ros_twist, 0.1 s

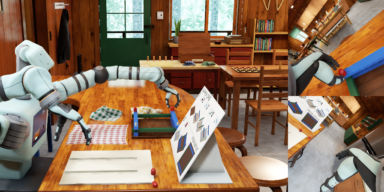R 360 -439 1243, 0 0 -100, 98 -17 0, 81, tips 13 -10 103, 18 89 104, 3 90 105. L 699 466 1091, -1 0 -100, -95 -31 1, 27, tips 12 -19 104, 18 -59 105, 4 -59 105. Base. Camera 596 -1439 1626, -3 97 -24, 100 3 0

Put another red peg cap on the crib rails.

right_twist: {linear: {x: 0.000, y: 0.000, z: 0.000}, angular: {x: 0.00, y: 0.00, z: 0.00}}
right_gripper: {position: 0.081}
right_thumb: {thumb_x: 0.000, thumb_y: 0.000, thumb_z: 0.000}
right_index: {index_x: 0.000, index_y: 0.000, index_z: 0.000}
right_middle: {middle_x: 0.000, middle_y: 0.000, middle_z: 0.000}
left_twist: {linear: {x: -0.039, y: -0.084, z: 0.107}, angular: {x: 0.00, y: -0.02, z: -0.15}}
left_gripper: {position: 0.028}
left_thumb: {thumb_x: 0.000, thumb_y: 0.000, thumb_z: 0.000}
left_index: {index_x: 0.000, index_y: 0.000, index_z: 0.000}
left_middle: {middle_x: 0.000, middle_y: 0.000, middle_z: 0.000}
cmd_vel: {linear: {x: 0.000, y: 0.000}, angular: {z: 0.00}}
